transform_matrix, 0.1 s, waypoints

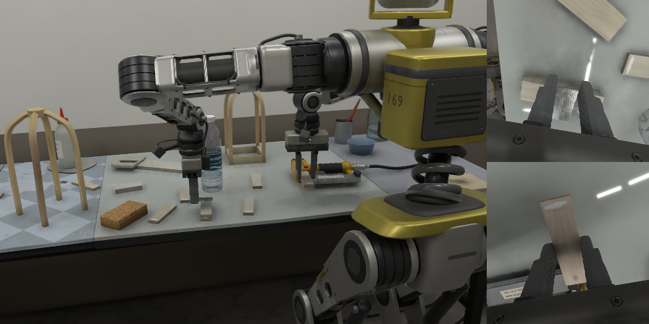R 342 72 67, -1 0 -100, 25 97 -1, 28. L 343 386 46, 0 0 -100, 97 -23 0, 25. Base. Camera -802 590 539, 91 -27 -33, -29 -96 -2
right matrix: -0.969 0.245 -0.006 0.342 0.245 0.969 -0.004 0.072 0.005 -0.005 -1.000 0.067; gripper: 0.028
left matrix: 0.225 0.974 -0.002 0.343 0.974 -0.225 -0.003 0.386 -0.004 -0.001 -1.000 0.046; gripper: 0.025
base: 0.000 0.000 0.000

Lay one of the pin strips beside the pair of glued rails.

right matrix: -0.958 0.288 0.002 0.325 0.288 0.958 -0.006 0.119 -0.003 -0.005 -1.000 0.037; gripper: 0.026
left matrix: 0.224 0.975 -0.003 0.343 0.975 -0.224 -0.004 0.386 -0.004 -0.002 -1.000 0.030; gripper: 0.023
